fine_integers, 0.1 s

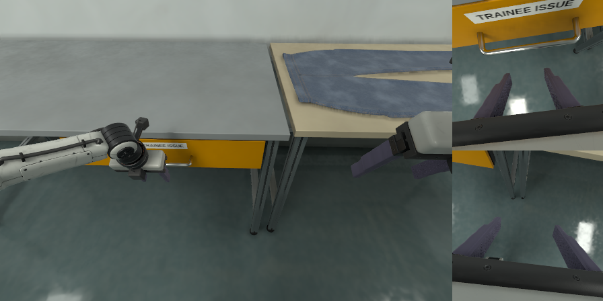R 410 -300 294, 37 -1 -93, -2 -100 0, 102. L 579 224 50, 35 -1 -94, -2 -100 0, 64. Base. Head 0 46. Camera 151 0 612, 70 0 -72, 0 -100 0
40972,-29957,29405,30809,-347,5969,10193,57925,22378,5026,30896,-287,5545,6365,0,0,0,10,7981

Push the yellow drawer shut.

40982,-29942,29438,30802,-349,5972,10193,55463,23675,7039,30985,-286,5004,6965,24,0,-3,-2,7980
